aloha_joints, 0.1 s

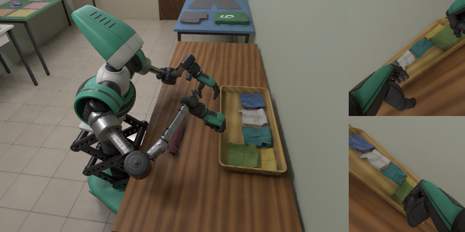R joints 74 42 -56 115 38 -85 54, 579 -108 898, 14 2 -99, 99 8 14, 0, tips 21 44 80, 18 48 125, 6 43 74, -10 40 66, -22 38 60. L joints 57 29 -31 124 29 -109 42, 522 124 918, 3 0 -100, -100 2 -3, 57, tips 15 -11 124, 21 -83 125, 4 -83 125, -13 -84 122, -27 -86 110. Torso joints 159. Base. Camera 527 -904 1680, -14 74 -66, 99 15 -3
[0.988, 0.501, -0.540, 2.157, 0.507, -1.898, 0.732, 0.59, 0.015, -0.011, 0.124, 0.021, -0.083, 0.125, 0.004, -0.083, 0.125, -0.013, -0.084, 0.122, -0.027, -0.086, 0.110, 1.300, 0.738, -0.975, 2.013, 0.664, -1.482, 0.946, 0.00, 0.021, 0.044, 0.080, 0.018, 0.048, 0.125, 0.006, 0.043, 0.074, -0.010, 0.040, 0.066, -0.022, 0.038, 0.060, 0.159, 0.000, 0.000, 0.000]

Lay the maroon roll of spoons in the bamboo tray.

[0.975, 0.515, -0.573, 2.229, 0.519, -1.931, 0.788, 0.63, 0.015, -0.009, 0.124, 0.021, -0.084, 0.125, 0.004, -0.085, 0.125, -0.013, -0.085, 0.122, -0.027, -0.087, 0.110, 1.283, 0.856, -0.939, 2.145, 0.771, -1.535, 0.966, 0.00, 0.022, 0.045, 0.081, 0.018, 0.047, 0.124, 0.006, 0.043, 0.075, -0.010, 0.040, 0.066, -0.022, 0.038, 0.060, 0.159, 0.000, 0.000, 0.000]
